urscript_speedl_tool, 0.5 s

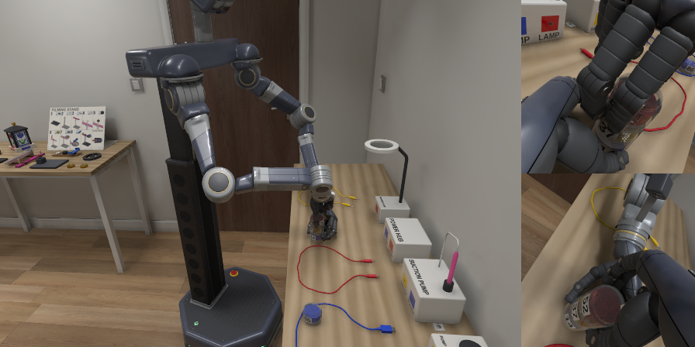R 167 641 980, 0 100 -2, 23 2 97, 58, tips 15 10 124, 24 83 125, 6 83 125, -10 40 66, -21 39 59. L 170 709 982, -52 58 -62, -76 1 65, 43, tips 16 -16 124, 24 -74 125, 7 -75 125, -10 -43 56, -22 -42 51. Base. Camera 729, -2 42 91, 100 5 0

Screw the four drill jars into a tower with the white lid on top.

speedl(in_tool([0.002, -0.002, -0.002, 0.00, -0.01, -2.06]), a=5) # right
rq_move(100) # right
set_thumb([0.000, 0.000, 0.000]) # right
set_index([0.000, 0.000, 0.000]) # right
set_middle([0.000, 0.000, 0.000]) # right
set_ring([0.000, 0.000, 0.000]) # right
set_little([0.000, 0.000, 0.000]) # right
speedl(in_tool([-0.001, -0.002, -0.001, -0.25, 0.00, 0.18]), a=5) # left
rq_move(180) # left
set_thumb([0.000, 0.000, 0.000]) # left
set_index([0.000, 0.000, 0.000]) # left
set_middle([0.000, 0.000, 0.000]) # left
set_ring([0.000, 0.000, 0.000]) # left
set_little([0.000, 0.000, 0.000]) # left
set_base([0.000, 0.000, 0.000])
